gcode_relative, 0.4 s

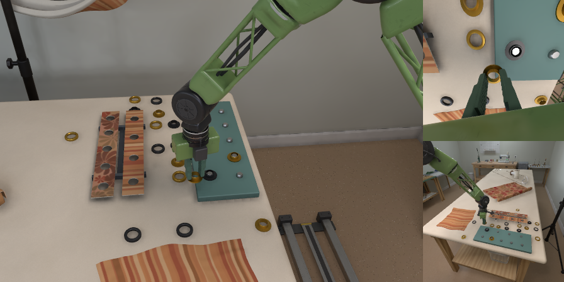R 814 -72 58, 0 0 -100, -75 -66 0, 25. Base. Camera 539 633 784, 25 -74 -62, -94 -34 4

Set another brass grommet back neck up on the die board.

G91 G1 X-73.2 Y-61.2 Z-2.0 A-0.2 B-0.4 C-7.8 S15.1
